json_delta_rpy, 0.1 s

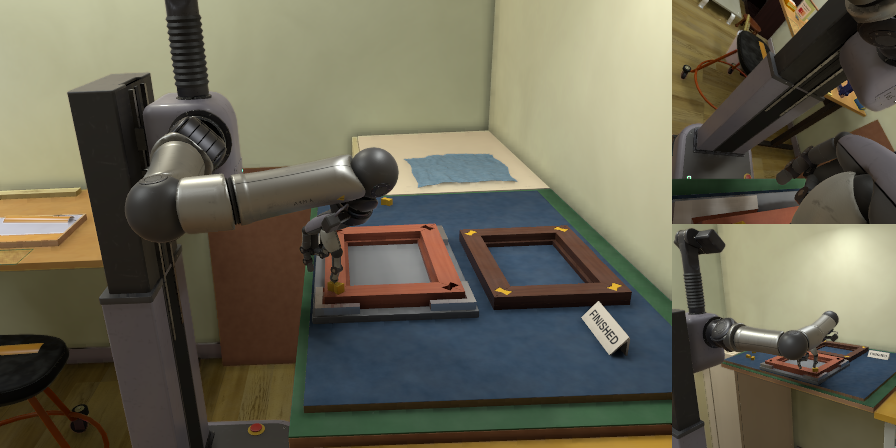R 299 -337 74, -3 -2 -100, -71 71 0, 27, tips 13 12 104, 13 66 106, 5 37 62, -8 33 56. Base. Camera 338 -1190 493, -1 93 -37, 100 0 -4

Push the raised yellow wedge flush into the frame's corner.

{"arm": {"position": {"x": -0.4, "y": -0.1, "z": -2.8}, "grip": 0.33}}
